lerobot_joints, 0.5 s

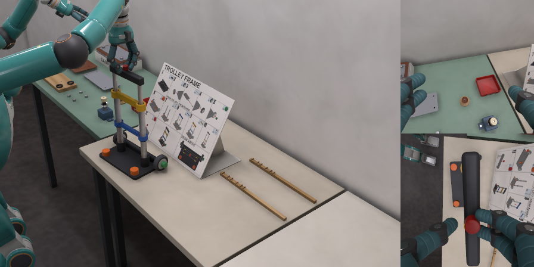R joints 107 54 -72 79 105 -102 32, 511 -174 1135, 0 -1 -100, 95 31 0, 21, tips 0 -21 145, 12 18 145, -12 17 145. L joints 49 55 -1 120 50 -97 122, 538 298 1144, 77 -9 -63, -11 -99 0, 105, tips 0 62 146, 12 -60 146, -12 -60 146. Torso joints 484. Base. Camera 16 -1684 1823, 39 76 -52, 89 -46 -1
{"right_j1.pos": 107.0, "right_j2.pos": 54.5, "right_j3.pos": -72.5, "right_j4.pos": 79.0, "right_j5.pos": 105.0, "right_j6.pos": -101.9, "right_j7.pos": 31.5, "right_grip.pos": 17, "right_thumb_x.pos": 0.0, "right_thumb_y.pos": -20.7, "right_thumb_z.pos": 144.9, "right_index_x.pos": 11.5, "right_index_y.pos": 17.8, "right_index_z.pos": 144.9, "right_middle_x.pos": -11.5, "right_middle_y.pos": 17.1, "right_middle_z.pos": 145.1, "left_j1.pos": 48.8, "left_j2.pos": 54.9, "left_j3.pos": -0.8, "left_j4.pos": 119.8, "left_j5.pos": 50.4, "left_j6.pos": -96.6, "left_j7.pos": 122.0, "left_grip.pos": 83, "left_thumb_x.pos": 0.0, "left_thumb_y.pos": 61.6, "left_thumb_z.pos": 145.8, "left_index_x.pos": 11.5, "left_index_y.pos": -60.3, "left_index_z.pos": 146.4, "left_middle_x.pos": -11.5, "left_middle_y.pos": -60.3, "left_middle_z.pos": 146.4, "t1.pos": 484.1, "forward.pos": 0.0, "left.pos": 0.0, "turn_left.pos": 0.0}

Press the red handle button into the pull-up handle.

{"right_j1.pos": 108.9, "right_j2.pos": 53.5, "right_j3.pos": -73.3, "right_j4.pos": 75.7, "right_j5.pos": 105.3, "right_j6.pos": -101.6, "right_j7.pos": 29.7, "right_grip.pos": 21, "right_thumb_x.pos": 0.0, "right_thumb_y.pos": -21.1, "right_thumb_z.pos": 144.9, "right_index_x.pos": 11.5, "right_index_y.pos": 21.1, "right_index_z.pos": 147.0, "right_middle_x.pos": -11.5, "right_middle_y.pos": 20.7, "right_middle_z.pos": 146.8, "left_j1.pos": 48.7, "left_j2.pos": 54.8, "left_j3.pos": -0.9, "left_j4.pos": 119.7, "left_j5.pos": 50.3, "left_j6.pos": -96.6, "left_j7.pos": 121.9, "left_grip.pos": 83, "left_thumb_x.pos": 0.0, "left_thumb_y.pos": 62.2, "left_thumb_z.pos": 145.3, "left_index_x.pos": 11.5, "left_index_y.pos": -59.7, "left_index_z.pos": 146.5, "left_middle_x.pos": -11.5, "left_middle_y.pos": -59.7, "left_middle_z.pos": 146.5, "t1.pos": 484.5, "forward.pos": 0.0, "left.pos": 0.0, "turn_left.pos": 0.0}
